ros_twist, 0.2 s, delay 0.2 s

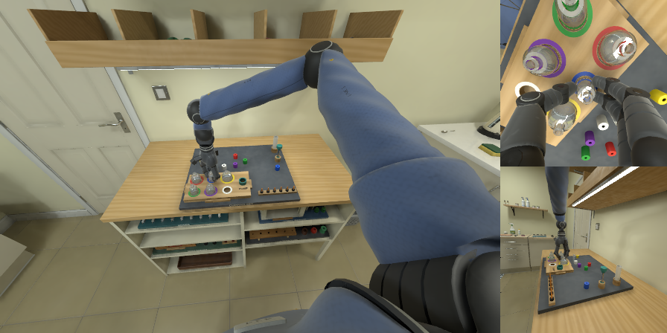R 784 -59 63, 4 2 -100, 95 31 4, 25, tips 0 -24 176, 15 24 178, -15 25 178. Base. Head -20 41. Camera 137 -33 675, 70 -26 -66, -34 -94 0

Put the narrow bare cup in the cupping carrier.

twist: {linear: {x: 0.000, y: 0.002, z: 0.013}, angular: {x: 0.00, y: 0.00, z: 0.02}}
gripper: {position: 0.034}
thumb: {thumb_x: 0.000, thumb_y: -0.021, thumb_z: 0.001}
index: {index_x: 0.000, index_y: 0.018, index_z: 0.001}
middle: {middle_x: 0.000, middle_y: 0.018, middle_z: 0.001}
cmd_vel: {linear: {x: 0.000, y: 0.000}, angular: {z: 0.00}}
head: {pan: 0.00, tilt: 0.00}
